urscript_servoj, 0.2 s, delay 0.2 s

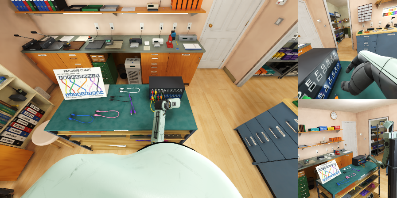R joints -22 7 108 -35 -72 98, 669 126 970, 61 32 -73, 46 -89 0, 18, tips 19 30 148, 20 82 151, 8 52 89, -13 48 80. Torso joints 703. Base. Head 30 52. Camera 95 38 1676, 53 31 -79, 50 -87 0
servoj([-0.3895, 0.1138, 1.8782, -0.6195, -1.2530, 1.7081])
rq_move(214)
set_thumb([0.019, 0.030, 0.148])
set_index([0.020, 0.082, 0.151])
set_middle([0.008, 0.052, 0.089])
set_ring([-0.013, 0.048, 0.080])
set_torso([0.703])
set_base([0.000, 0.000, 0.0000])
set_head([0.5230, 0.9071])

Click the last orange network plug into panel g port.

servoj([-0.3399, 0.0414, 1.8303, -0.5618, -1.0671, 1.6873])
rq_move(213)
set_index([0.020, 0.083, 0.151])
set_ring([-0.013, 0.048, 0.079])
set_base([0.000, 0.000, -0.0002])
set_head([0.5218, 0.9071])
